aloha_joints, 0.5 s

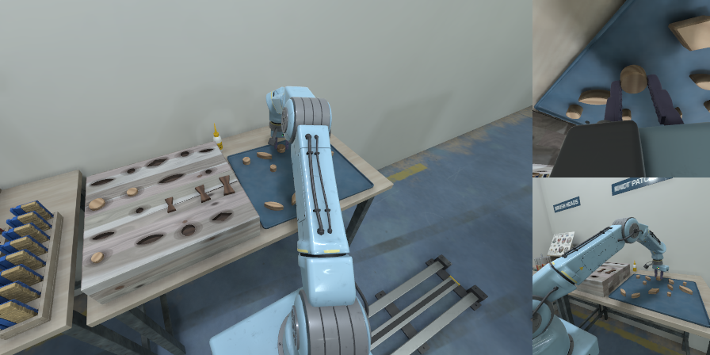R joints 24 56 7 60 -27 74 -9, 681 -243 42, 1 0 -100, -50 -87 0, 33. Torso joints 399. Base. Camera 12 148 629, 63 -32 -71, -45 -89 0
[0.425, 0.984, 0.114, 1.053, -0.468, 1.299, -0.159, 0.46, 0.399, 0.000, 0.000, 0.000]

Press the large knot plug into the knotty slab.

[0.378, 0.775, 0.121, 1.284, -0.447, 1.270, -0.013, 0.01, 0.399, 0.000, 0.000, 0.000]
